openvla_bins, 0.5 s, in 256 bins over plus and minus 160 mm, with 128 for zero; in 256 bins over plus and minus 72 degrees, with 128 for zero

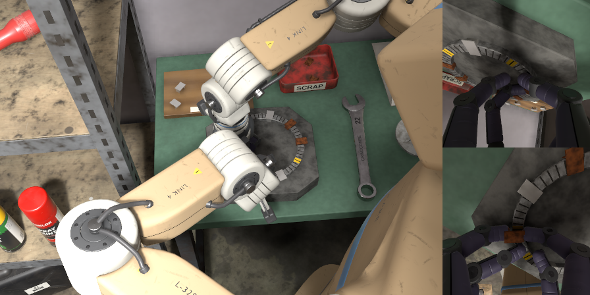R 26 39 995, 6 55 84, 77 -56 31, 11, tips 0 -14 129, 0 14 129. L 54 42 973, 6 -3 100, -88 47 6, 8, tips 0 10 143, 0 -15 147. Base. Camera 896, -6 -55 -83

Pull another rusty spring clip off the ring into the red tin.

127 124 122 128 128 128 0 128 128 129 128 127 127 128 126 125 128 128 128 46 128 133 130 128 128 128 128 128 128
